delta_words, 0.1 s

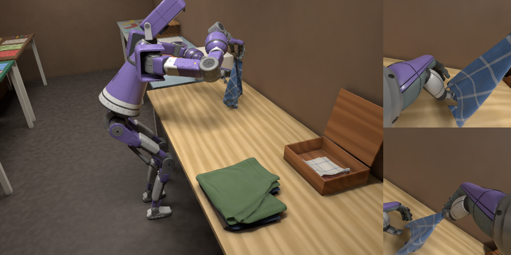R 241 502 1701, 19 98 8, 91 -21 35, 0, tips 14 43 123, 21 50 125, 5 48 126, -12 47 122. L 212 686 1777, 32 59 -74, -92 0 -40, 38, tips 15 -20 124, 21 -73 126, 4 -73 125, -13 -74 121. Base. Camera 820, -3 49 87, 100 5 0

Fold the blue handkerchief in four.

R right 0 tipaway 0t505530485i498480490m500489494r500500500 L right 6 down 9 near 11 tipaway 0t500500500i500500500 B500500500
